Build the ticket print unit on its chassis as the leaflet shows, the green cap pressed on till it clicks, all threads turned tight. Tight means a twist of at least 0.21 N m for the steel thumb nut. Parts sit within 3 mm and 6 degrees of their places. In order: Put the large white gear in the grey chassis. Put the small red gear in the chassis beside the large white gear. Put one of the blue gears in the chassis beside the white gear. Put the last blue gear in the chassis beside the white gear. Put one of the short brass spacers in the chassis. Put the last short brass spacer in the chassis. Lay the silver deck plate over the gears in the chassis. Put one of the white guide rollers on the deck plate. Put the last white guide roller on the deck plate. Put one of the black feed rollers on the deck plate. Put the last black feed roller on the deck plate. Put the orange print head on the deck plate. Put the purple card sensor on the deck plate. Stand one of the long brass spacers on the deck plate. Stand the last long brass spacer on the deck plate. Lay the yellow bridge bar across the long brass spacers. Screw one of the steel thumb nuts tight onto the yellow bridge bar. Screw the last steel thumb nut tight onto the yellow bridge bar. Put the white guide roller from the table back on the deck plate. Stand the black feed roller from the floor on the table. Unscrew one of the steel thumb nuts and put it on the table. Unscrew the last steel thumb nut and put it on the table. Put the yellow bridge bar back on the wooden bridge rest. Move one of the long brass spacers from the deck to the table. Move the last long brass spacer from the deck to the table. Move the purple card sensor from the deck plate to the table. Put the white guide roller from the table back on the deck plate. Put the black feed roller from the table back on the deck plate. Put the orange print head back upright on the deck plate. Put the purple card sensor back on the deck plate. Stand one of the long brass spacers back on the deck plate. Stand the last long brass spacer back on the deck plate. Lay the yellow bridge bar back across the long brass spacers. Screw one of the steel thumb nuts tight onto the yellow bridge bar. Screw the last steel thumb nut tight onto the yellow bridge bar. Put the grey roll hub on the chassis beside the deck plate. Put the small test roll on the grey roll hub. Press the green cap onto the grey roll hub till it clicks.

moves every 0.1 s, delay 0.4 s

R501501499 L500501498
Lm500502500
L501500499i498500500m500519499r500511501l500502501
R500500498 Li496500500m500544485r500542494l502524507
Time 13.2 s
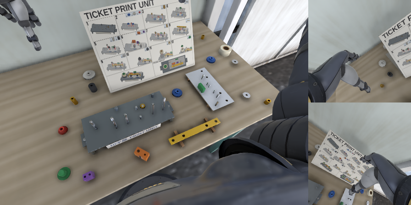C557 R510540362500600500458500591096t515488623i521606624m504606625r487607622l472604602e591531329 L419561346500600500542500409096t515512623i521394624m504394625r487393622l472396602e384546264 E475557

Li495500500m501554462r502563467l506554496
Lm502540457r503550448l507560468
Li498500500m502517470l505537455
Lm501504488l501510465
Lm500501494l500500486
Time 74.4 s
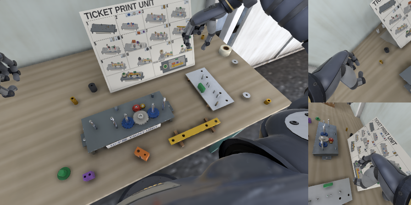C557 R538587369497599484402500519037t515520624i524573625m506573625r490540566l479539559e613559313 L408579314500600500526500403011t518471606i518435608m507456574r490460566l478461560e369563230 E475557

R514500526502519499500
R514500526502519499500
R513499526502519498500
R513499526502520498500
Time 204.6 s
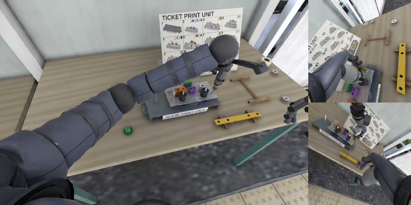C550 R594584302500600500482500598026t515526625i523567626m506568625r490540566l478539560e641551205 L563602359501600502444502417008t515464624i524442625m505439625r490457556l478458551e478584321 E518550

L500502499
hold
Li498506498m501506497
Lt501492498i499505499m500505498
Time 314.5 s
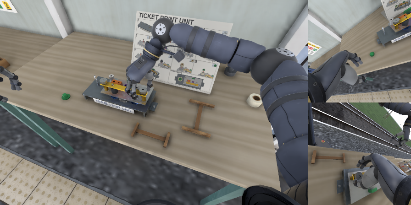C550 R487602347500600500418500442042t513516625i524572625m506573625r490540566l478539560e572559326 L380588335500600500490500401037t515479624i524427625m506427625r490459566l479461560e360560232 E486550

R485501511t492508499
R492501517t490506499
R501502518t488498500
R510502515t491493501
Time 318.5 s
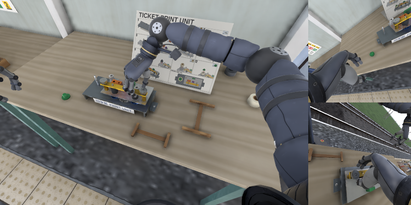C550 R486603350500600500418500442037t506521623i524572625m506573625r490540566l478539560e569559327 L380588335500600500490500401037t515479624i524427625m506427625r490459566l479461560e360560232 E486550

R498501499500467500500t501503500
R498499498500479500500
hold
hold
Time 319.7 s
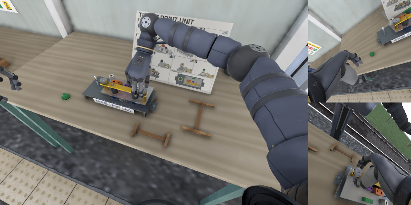C550 R488602351500600500458500409037t515521624i524572625m506573625r490540566l478539560e557558329 L380588335500600500490500401037t515479624i524427625m506427625r490459566l479461560e360560232 E486550

R484500489t498506499e495501501
R481500496t496506499e491500501
R481500504t492506499e485501502
R485501511t489502500e487502501
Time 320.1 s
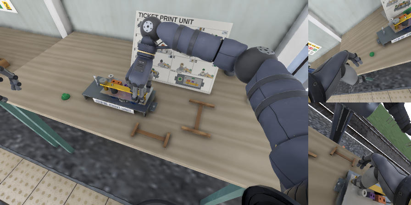C550 R489603344500600500458500409041t517517625i524572625m506573625r490540566l478539560e561559328 L379588335499600500490500401037t515479624i524427625m506427625r490459566l479461560e359560232 E486550

R491502516t488495500e489500501
R501503518t491491501
R509502515t495489501
R514501508t499490501
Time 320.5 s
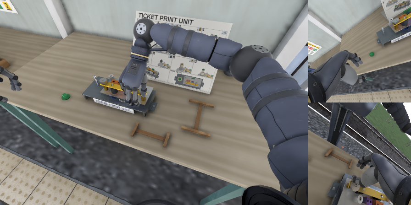C550 R484602342500600500458500409030t522528623i524572625m506573625r490540566l478539560e557558330 L379588335499600500490500401037t515479624i524427625m506427625r490459566l479461560e359560232 E486550

R516501501t503493501
R514501493t505496501
R510500487t506499501
R503500484t505502501
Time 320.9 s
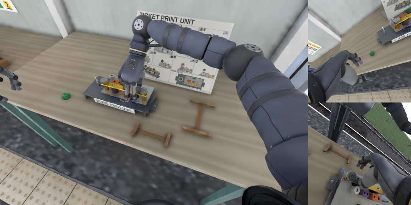C550 R484602348500600500458500409034t508524623i524572625m506573625r490540566l478539560e554558329 L380588335500600500490500401037t515479624i524427625m506427625r490459566l479461560e360560232 E486550

R497500483t504505500
R490501485t502507500
R485500489t500508499
R481500496t497509499
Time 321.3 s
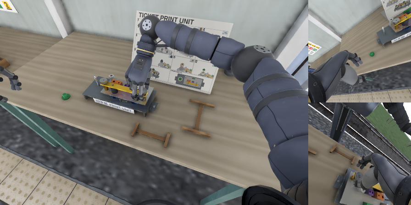C550 R489603347500600500458500409043t512514624i524572625m506573625r490540566l478539560e560558329 L380588335500600500490500401037t515479624i524427625m506427625r490459566l479461560e360560232 E486550

R481500503t493509499
R484501510t491505500e486497502
R490502516t488498500 L497503500
R500502518t488492501
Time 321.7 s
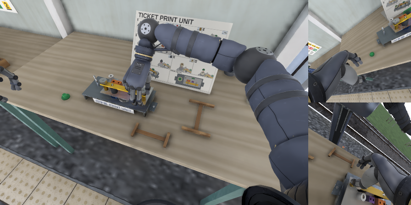C550 R487603342500600500458500409042t522515625i524572625m506573625r490540566l478539560e560559329 L379588335499600500490500401037t515479624i524427625m506427625r490459566l479461560e359560232 E486550

R507503517t491488501
R506502516t496487502
R501501513t500489501
R502500507t504496501
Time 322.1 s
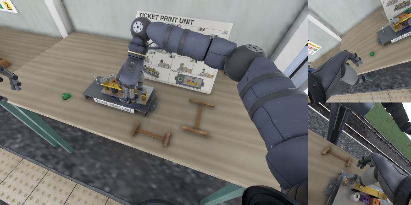C550 R482602345500600500458500409025t518532623i524572625m506573625r490540566l478539560e555558330 L380588335500600500490500401037t515479624i524427625m506427625r490459566l479461560e360560233 E486550

R507500502t505500500
R512500497t505503500
R513500495
R509501496
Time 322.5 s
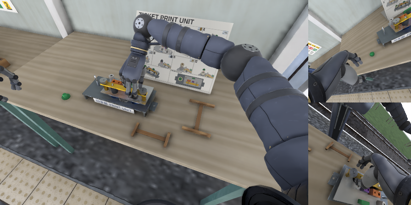C550 R483603351499600500458499409038t509520624i524572625m506573625r490540566l478539560e551558329 L380588335499600500490500401037t515479624i524427625m506427625r490459566l479461560e359560232 E486550

hold
R498501498500500499500
hold
hold
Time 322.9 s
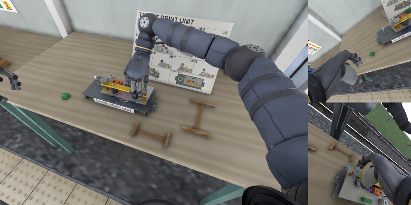C550 R488603352500600500458500409037t515520624i524572625m506573625r490540566l478539560e556558329 L380588335500600500490500401037t515479624i524427625m506427625r490459566l479461560e360560232 E486550

R499500499
hold
hold
R498500498
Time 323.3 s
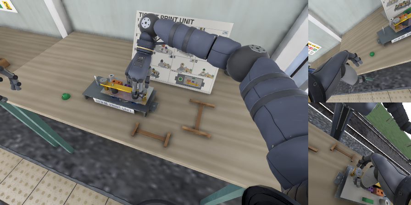C550 R489603351500600500458500409037t515521624i524572625m506573625r490540566l478539560e557558329 L380588335500600500490500401037t515479624i524427625m506427625r490459566l479461560e360560232 E486550

hold
hold
Rt500504500i500497500m500496500
Rt500511500i500490500m500490500
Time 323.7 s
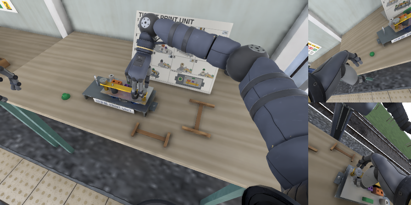C550 R488603352500600500458500409037t515521624i524572625m506573625r490540566l478539560e556558329 L380588335500600500490500401037t515479624i524427625m506427625r490459566l479461560e360560232 E486550

Rt501508499i499498500m500497499r500500499l500500499
Rt500501500i500499500m500498500r500501500l501500500
Rt501507498i499496499m500496498r500500499
Rt502520494i499490498m500489497r500500497l500500498
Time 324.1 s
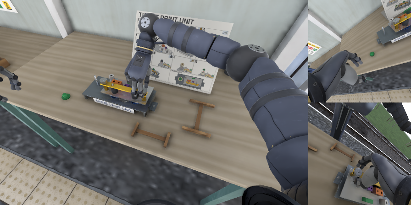C550 R488603352500600500458500409033t515523624i524570625m506571625r490540566l478539560e556558329 L380588335500600500490500401037t515479624i524427625m506427625r490459566l479461560e360560232 E486550

Rt503530488i498485495m499485494l500500497
Rt503530488i498485495r500500497
Rm500486494r500500497l501501497
hold
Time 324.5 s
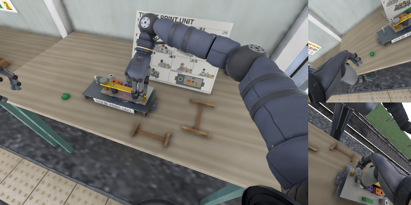C550 R488603352500600500458500409025t515527624i524567625m506567625r490540566l479539560e556558329 L380588335500600500490500401037t515479624i524427625m506427625r490459566l479461560e360560232 E486550

Rr500500497l501501498
Rr500501497l500500498
hold
R500500498500503500500r500501498l500500498
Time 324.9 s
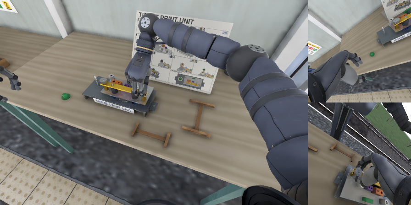C550 R488603352500600500458500409021t515529624i524565625m506565624r490540561l479540555e556558329 L380588335500600500490500401037t515479624i524427625m506427625r490459566l479461560e360560232 E486550

R500500498500520500500e524501497
R501500499501538500500
R501500498501547500500r499501499l500501499
R501500498500549500500e549501487
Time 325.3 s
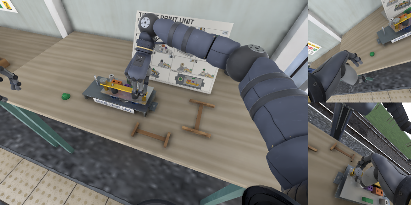C550 R488603352500600500458500409021t516529624i524565625m507565624r490541558l479540553e556558329 L380588335500600500490500401037t515479624i524427625m506427625r490459566l479461560e360560232 E486550

R500500498500549500500
R500500498500549500500r500501499l500501499e539492486
R500500498500546500500
R500500498501543500500
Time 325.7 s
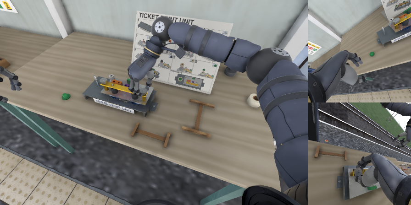C550 R488603352500600500417500445021t514530624i524565625m507566625r490542557l479541552e569559327 L380588335500600500490500401037t515479624i524427625m506427625r490459566l479461560e360560232 E486550

R500500497501541500500
R499500497500540500500e509502495 Le503502515
R499500497500542499500e501516499 Le503502515
R499500497500545499500t506529489m498484494
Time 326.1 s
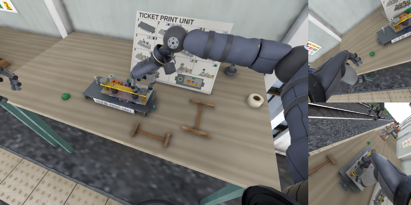C550 R489603351500600499401500510021t514530623i524565625m507566625r490543556l478542551e584555322 L380588335500600500490500401037t515479624i524427625m506427625r490459566l479461560e360560232 E486550

R498500497500545499500
R498500498501537499500
R498500498501529499500
R499500498500525499500
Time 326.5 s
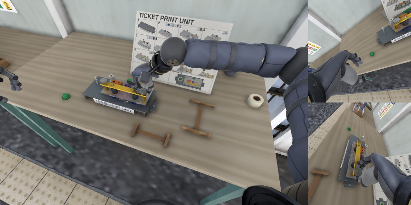C550 R489603351500600499424500565021t514530623i524566625m507566625r490543556l478542551e586555321 L380589335500600500490500401037t515479624i524427625m506427625r490459566l479461560e360560232 E486550

R499500498500524499500t506527489
R498500498500524499500e487495504
R498500498500521499500m501486494
R498499498500512499500
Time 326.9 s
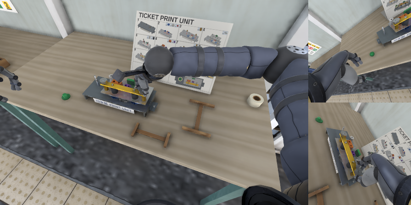C550 R488603351499600500466500594020t514530624i524566625m505565625r490543556l478542551e577557325 L380588335500600500490500401037t515479624i524427625m506427625r490459566l479461560e360560232 E486550

hold
Rt505526490i497486496
hold
Rt504518494i498491497m500491496
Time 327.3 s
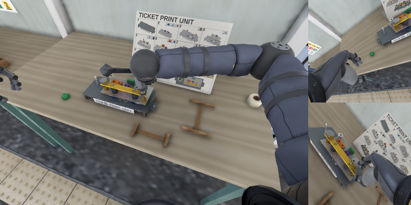C550 R488603351499600500497500600020t515530624i524566625m505565625r490543556l478542551e569555327 L380588335500600500490500401037t515479624i524427625m506427625r490459566l479461560e360560232 E486550

R499500499t501504499i500498499m500498499
Rt500499500i501501500m500501500
Rt500498500i500502500m500502500
Rt501497500i500503500m500503500
Rt501494500i500505500m500505500r500500501l500500501
R499500499500494500500t501494500i500505500r500500503l500498504
R499501499500474500500i499502500r500499503l500499503
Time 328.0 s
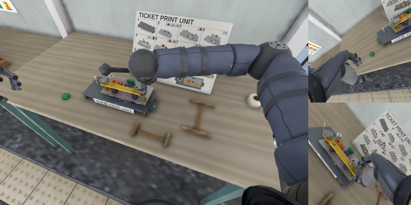C550 R488603351500600500497500600024t514528624i525567625m506567625r490543556l478542551e567555328 L380588335500600500490500401037t515479624i524427625m506427625r490459566l479461560e360560232 E486550

R500501499500455500500r500498506l500499504e548498485
R501500499500448500500r500499504l500500503
R500499499500448500500r500500504l501498504e540497484
R499500499500452501500r500500502
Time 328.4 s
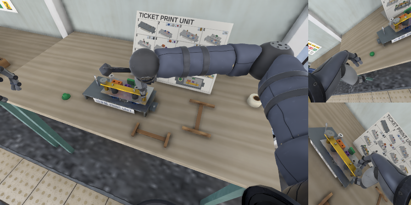C550 R488603351500600500490500599035t515522624i525573625m506572625r490543558l478541553e568555328 L380588335500600500490500401037t515479624i524427625m506427625r490459566l479461560e360560232 E486550

R498500499501456501500r500500502l501499503e519501491
R498501499500458501500r500500502
R499500500500458501500r500500502
R499500499500458501500r500499501
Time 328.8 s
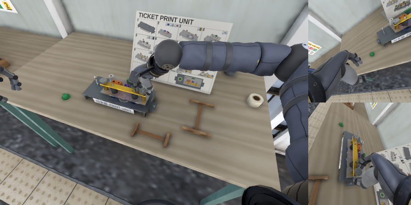C550 R488603351501600499425502566036t515521624i524572625m506572625r490541563l478539558e582554323 L379588335500600500490500401037t515479624i524427625m506427625r490459566l479461560e360560232 E486550

R499500499500454500500
R498501498500451500500
R498501497500465501500
R498500497500485501500
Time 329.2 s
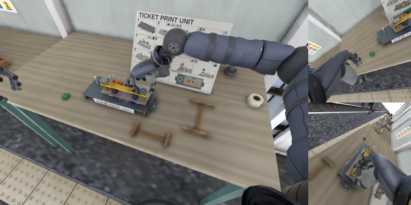C550 R488603352500600500401500510036t515521624i524572625m506572625r490541566l479539560e585555322 L380588335500600500490500401037t515479624i524427625m506427625r490459566l479461560e360560232 E486550

R500500498
hold
hold
hold
